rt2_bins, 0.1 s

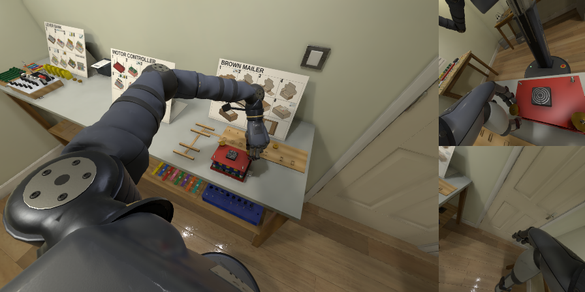R 358 -452 331, 0 0 -100, 100 0 0, 96, tips 15 -12 123, 21 106 124, 4 106 125, -13 107 122, -28 104 102. L 505 204 92, 2 2 -100, 66 75 3, 31, tips 15 -24 125, 24 -69 125, 6 -69 126, -10 -41 64, -21 -39 58. Base. Head 38 50. Camera 111 47 623, 50 40 -77, 62 -78 0

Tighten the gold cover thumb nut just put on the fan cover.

0 128 128 128 128 128 128 0 128 128 128 128 128 128 128 128 128 128 128 128 128 128 128 128 128 128 129 128 169 174 128 128 128 128 128 128 128 128 128 128 128 129 128 128 128 128 128 128 128 128
